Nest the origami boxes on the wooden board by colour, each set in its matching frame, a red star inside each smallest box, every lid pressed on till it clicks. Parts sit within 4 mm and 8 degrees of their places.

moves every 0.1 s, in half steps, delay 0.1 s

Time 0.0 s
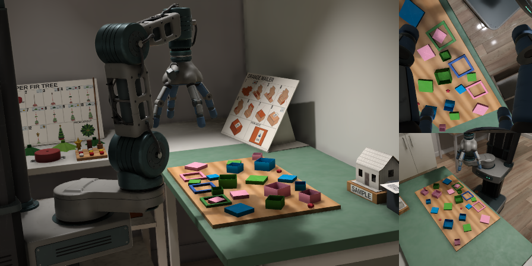C512 R486572632500600500451500587160t500407658i593500658m500593658r407500658e455516570

hold
B500500502
B500500506
B500500514
B500500521
B500500528
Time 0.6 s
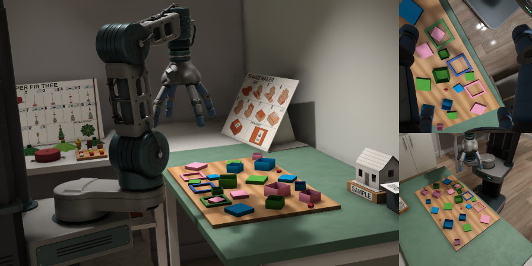C512 R485572634500600500448500586160t500407658i593500658m500593658r407500658e456516571

B500500533
B500500539
R498500501 B500500545
B500500551
B500500556
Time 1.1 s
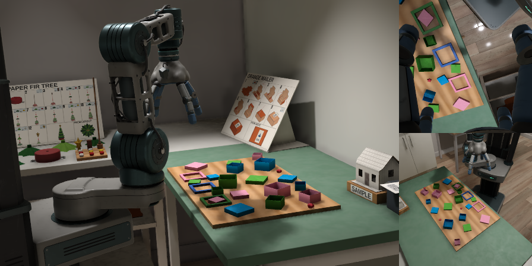C512 R474572646500600500435500576160t500407658i593500658m500593658r407500658e456516580

B500500560
B500500564
B500500569
B500500573
R499500503 B500500576
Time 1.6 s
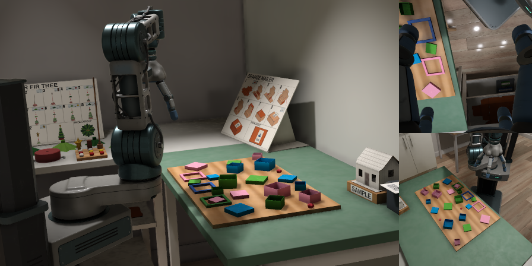C512 R455572661500600500418500557160t500407658i593500658m500593658r407500658e454516592

B500500579
B500500581
B500500583
B500500584
B500500585
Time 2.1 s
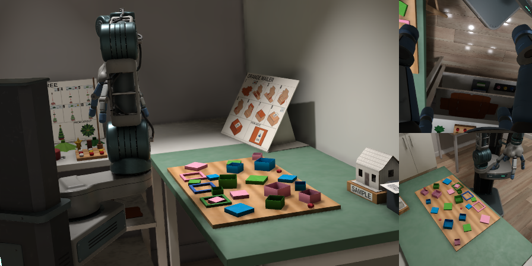C512 R430572672500600500406500533160t500407658i593500658m500593658r407500658e449516604

B500500585
B500500585
B500500584
B500500582
B500500580
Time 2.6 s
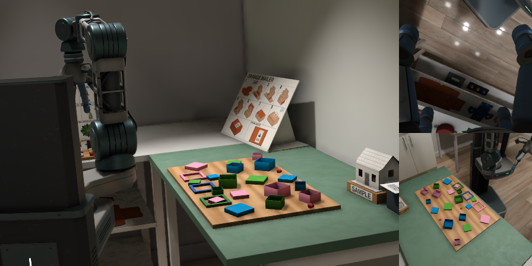C512 R396572674500600500400500498160t500407658i593500658m500593658r407500658e436516618

B500500578
B500500575
B500500571
B500500567
R502500499 B500500562
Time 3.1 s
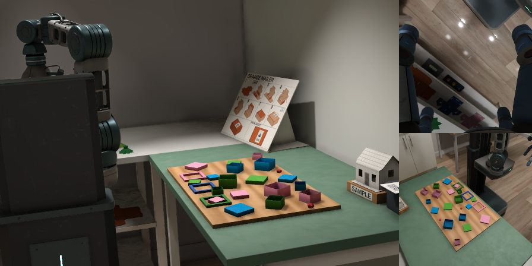C512 R370572668500600500404500471160t500407658i593500658m500593658r407500658e424516625

B500500558
B500500553
B500500547
B500500541
B500500535
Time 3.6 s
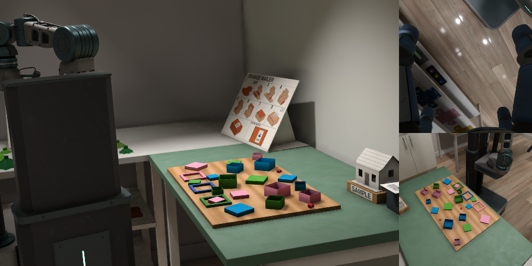C512 R353572659500600500412500453160t500407658i593500658m500593658r407500658e415516627

B500500530
R501500502 B500500523
B500500516
B500500510
B500500503
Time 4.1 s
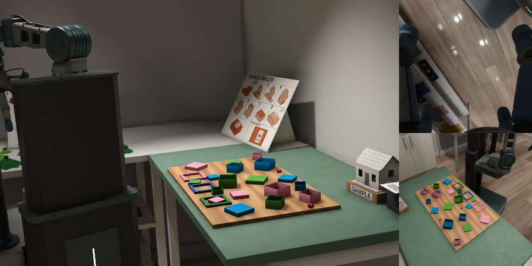C512 R347572655500600500416500446160t500407658i593500658m500593658r407500658e410516628

B500500497
B501500490
B502500482
B503500475
R503500501 B504500469
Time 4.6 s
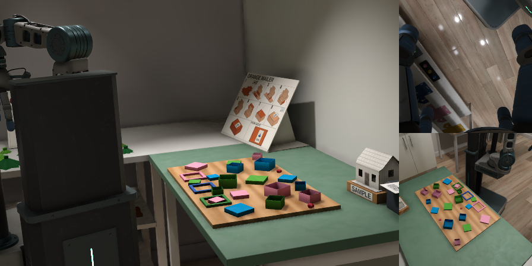C512 R350572658500600500414500450160t500407658i593500658m500593658r407500658e412516628

B505500464
B505500459
B506500453
B507500448
B507500443
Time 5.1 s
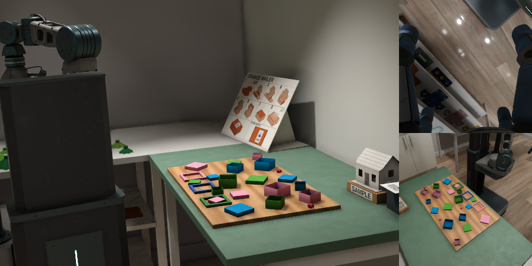C512 R361572668500600500407500463160t500407658i593500658m500593658r407500658e417516629

B508500438
B508499434
R501500502 B509499430
B509499426
B510499423
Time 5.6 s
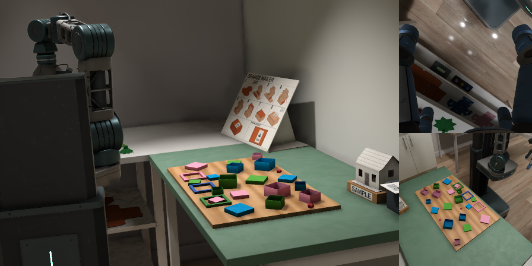C512 R385572681500600500401500489160t500407658i593500658m500593658r407500658e430516628

B510499421
B510499419
B511499417
B511499416
B511499415
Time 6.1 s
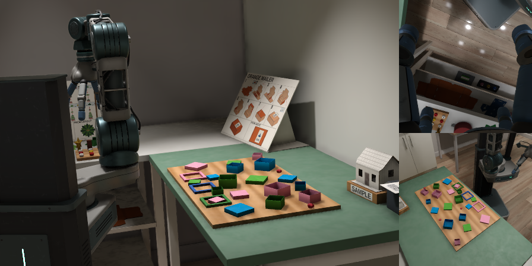C512 R416572688500600500402500520160t500407658i593500658m500593658r407500658e442516623

B510499415
B510499416
B511499417
B511499418
B510499420
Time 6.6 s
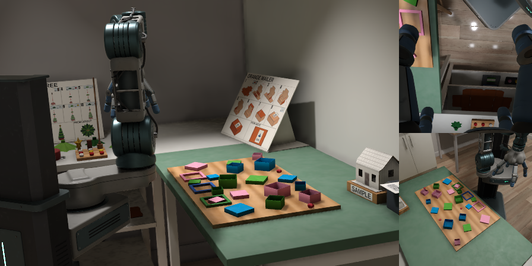C512 R445572685500600500412500547160t500407658i593500658m500593658r407500658e450516617

B509499423
B509499426
B509499430
B509499434
B508499438
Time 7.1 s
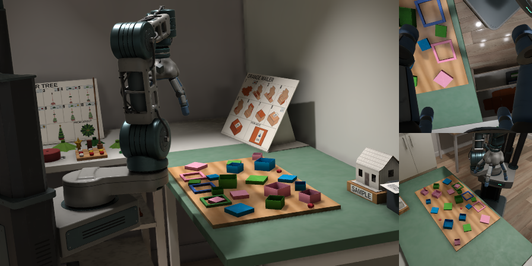C512 R473572673500600500431500572160t500407658i593500658m500593658r407500658e458516606

B507499442
B506499447
B506499452
B506499457
B505499463
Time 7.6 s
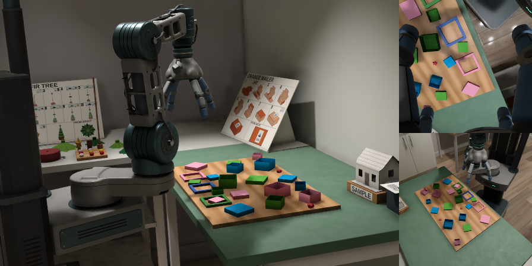C512 R489572661500600500446500584160t500407658i593500658m500593658r407500658e461516598

B503499470
B503499476
R498498501 B502499482
R499500503 B501499488
hold
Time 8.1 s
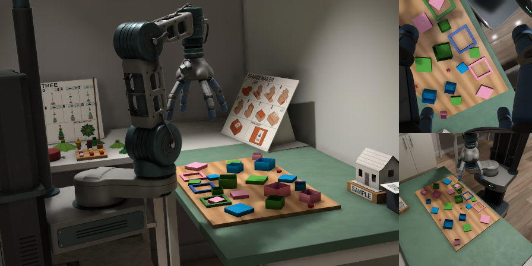C512 R495572655500600500453500589160t500407658i593500658m500593658r407500658e462516595

hold
hold
Ri501500499r499500499 B500500500
Ri508500496r492500496
Ri518500491r482500491
Ri526500484r474500484
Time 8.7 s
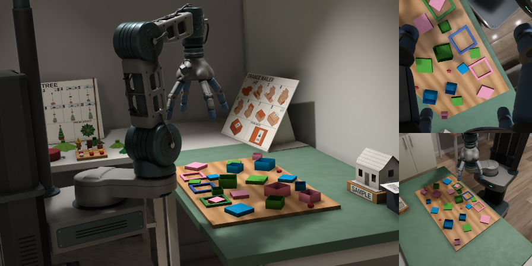C512 R495572655500600500454500589160t500407658i601500654m500593658r399500654e462516594

Ri519500487r481500487
Ri514500490r486500490
Ri508500494r492500494
hold
hold
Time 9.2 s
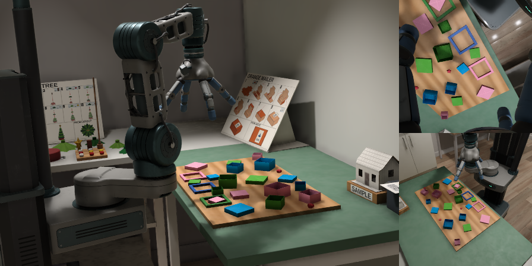C512 R495572655500600500454500589160t500407658i623500639m500593658r377500639e462516594

R505504502500502500500t500509500m500491500e488504507
R509510505t500512500m500488500e471510519
R511518511500504500500t500511500m500489500e452516535
R512520512t500511499m500490499e439520551
R511522515500504500500t500511500m500489500e441518557
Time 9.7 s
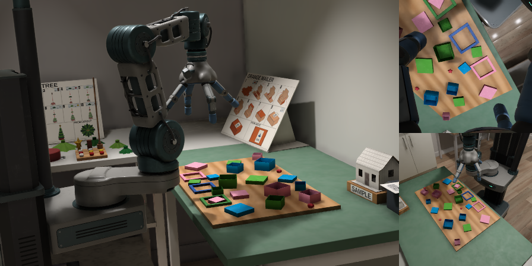C512 R498576657499600500456499590140t500421658i624500638m500580658r376500638e454518601

R513524516499504498500t500511500m500489500e462510550
R517526515499506498500t500512500m500489500
R520530518499506498500t500511500m500489500
R523536519499506498500t500511500m500489500
R522538521500506500500t500512500m500489500
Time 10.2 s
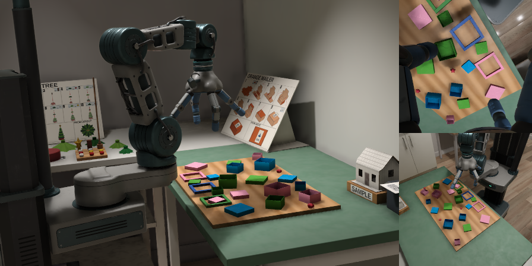C512 R502584662500600500460500592105t500439658i624500638m500563658r376500638e452518610

R521536519500506500500t500512500m500489500
R522536517t500512500m500488500
R523536519501504497500t500512500m500488500
R521536519501506497500t500512500m500488500
R521536519500506500500t500513500m500487500
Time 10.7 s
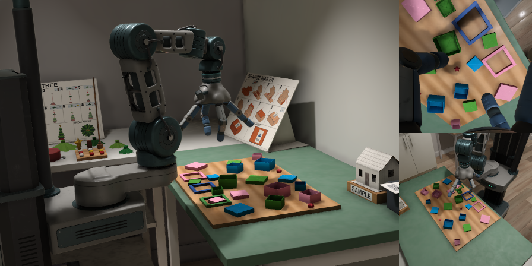C512 R508594667500600500464500593069t500459658i624500638m500547658r376500638e457516617

R521536519500506500500t500513500m500487500
R523536519500506500500t500513500m500487500
R520536518502506499500t500511500m500487500
R521536519502506499500t500506500m500487500
R521536519499506498500t500503498m500495498
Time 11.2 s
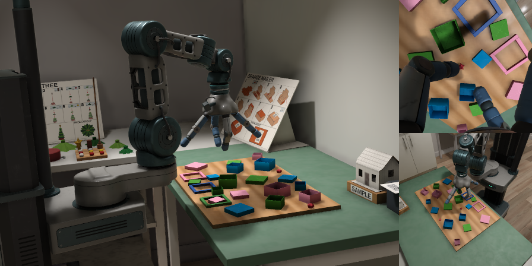C512 R513603672499600500469500595032t500477658i624500638m500527658r376500638e464515624

R521534519499504498500t500510496i498500502m500486494r502500502
R520534518502504499500t500503499i499500500m500495498r501500500
R519530514502506499500t500507498i498500502m500488496r502500502
R515522511t500509495i495500504m500483492r505500504
R508512508t500496502i499500500m500504503r501500500
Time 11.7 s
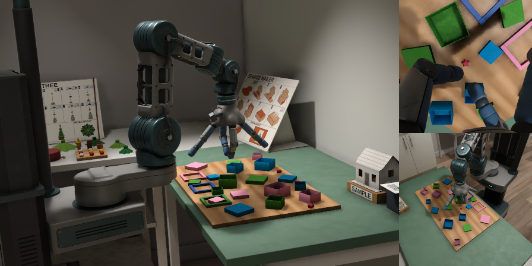C512 R518612676500600500474500596007t500486654i621500641m500512652r379500640e471516631

R503504503500502500500t500492504i503500497r497500497
Ri504500496r496500496
hold
hold
R497516499t500497500m500504500
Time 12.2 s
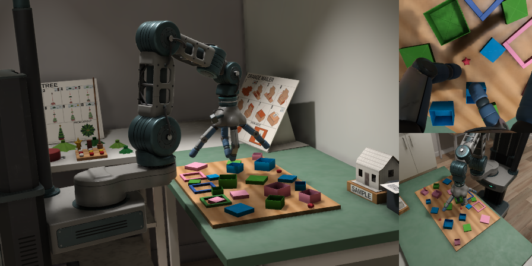C512 R519612676500600500474500597023t500479658i624500638m500521657r376500638e471516632

R497534497m500503500
R495548498502498499500
R497552497
R497548499
R500540500
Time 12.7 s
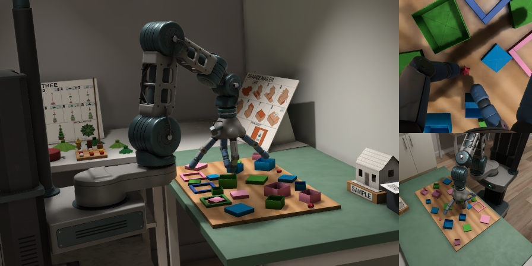C512 R518623676500600501474499596029t500476658i624500638m500524657r376500638e475517635

R500528500
R499518498
R500510500
R500504500
hold
hold
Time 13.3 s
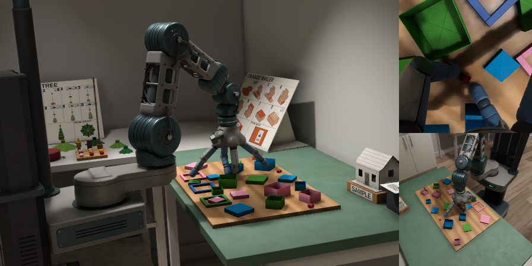C512 R518628676500600500474500596028t500476657i624500638m500524657r376500638e477517637

R501504502500500500500t500504500m500495500
hold
Rt500505500
Rt500504500m500495500
Rt500504500
Rt500504500m500495500
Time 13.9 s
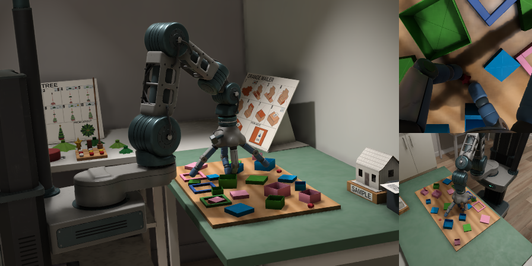C512 R518628676500600500474500596017t500482657i624500638m500518657r376500638e477518637

Rt500504500m500495500
Rt500499500m500499500
Rt500501499i499500501m500498499r501500501
hold
Ri499500502m500499499r502500502
Ri498500502
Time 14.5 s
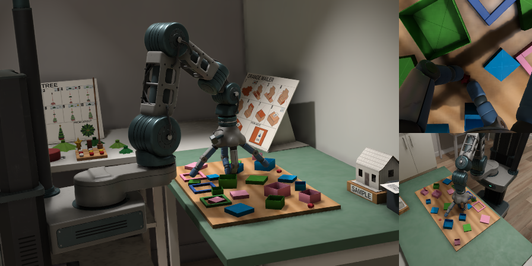C512 R518628676500600501474499596014t500483657i623500639m500516657r377500639e477518637

Ri496500503r502500502
Ri496500504r502500502
Rr503500503
R500502500
R500496500
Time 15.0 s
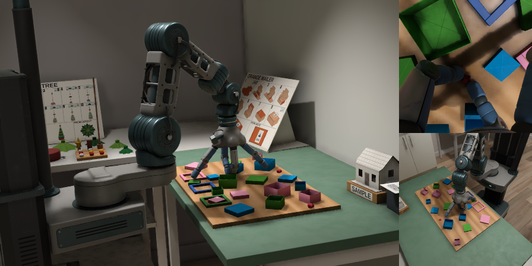C512 R518628676500600501474500596014t500484657i619500643m500516657r380500642e477518637

R500488500i502500499r502500501
R500474500
R499462498
R500460500
R502464499
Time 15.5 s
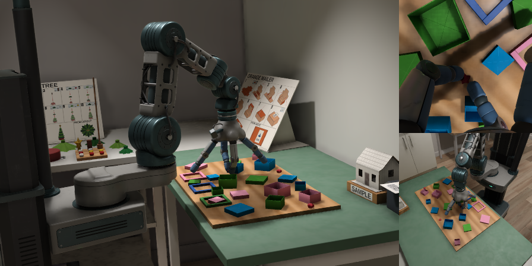C512 R518621676500600501474500596014t500484657i620500642m500516657r383500643e474517634

R502478499
R500492500
hold
hold
hold
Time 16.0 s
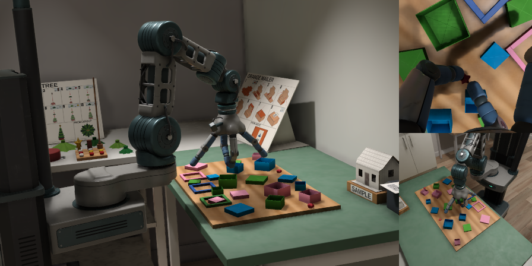C512 R518618676500600500474500596014t500484657i620500642m500516657r383500643e473516633

R507496512500496500500
R514492529500490500500
R527490556500486500500
R538490575500484500500
R544494590500482500500
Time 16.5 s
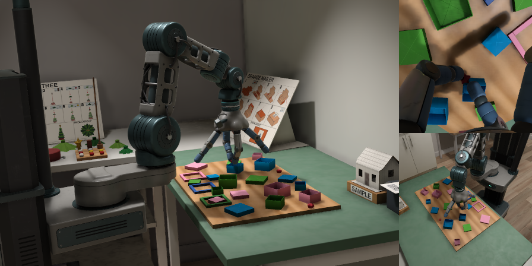C512 R523616686500600500465500594014t500484657i620500642m500516657r382500643e478518641

R545496594499480498500
R546500596501480497500
R546502596502482499500
R548504595502482499500
R548506595502482499500
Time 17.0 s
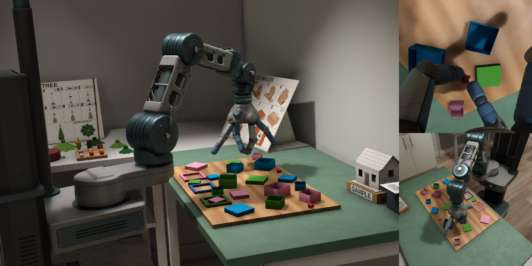C512 R535616711500600500449500586014t500484657i620500642m500516657r382500643e489529660

R545508594501482497500
R542510586501482497500
R532508567502484499500
R522504543502488499500
R513500521
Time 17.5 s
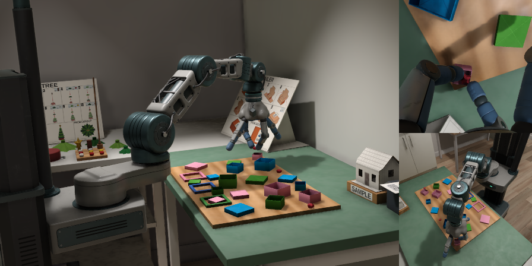C512 R544618730499600500437500578014t500484657i620500642m500516657r382500643e497546677

hold
hold
hold
R501510502501500497500
R501520502
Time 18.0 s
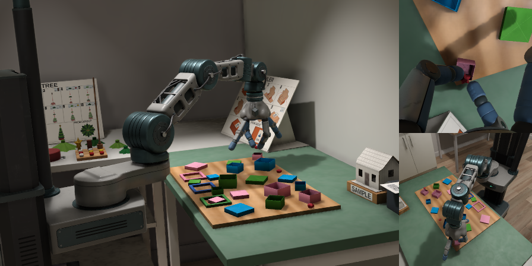C512 R545619731500600500437500577014t500484657i620500642m500516657r382500643e497547677

R503520501
R502516499
R500508500
hold
hold
